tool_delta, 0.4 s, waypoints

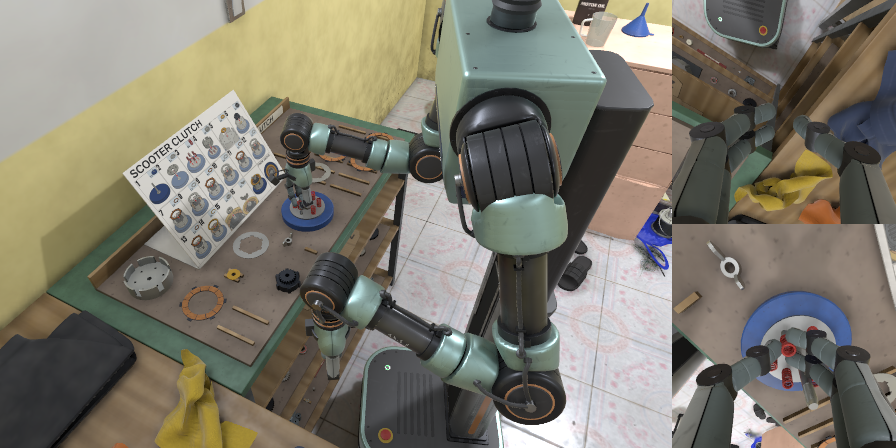R -107 856 929, -3 100 5, -55 -6 83, 2, tips 0 -10 145, 12 10 147, -12 8 145. L -16 782 420, 0 100 1, 7 1 -100, 17, tips 0 18 146, 12 -16 147, -12 -16 147. Base. Camera 940, -1 71 70, 100 1 0

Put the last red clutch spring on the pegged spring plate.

R499500502500500500498t500501500i500497499m500501501 L500500500t500501500i500500500m500500500 B500500500
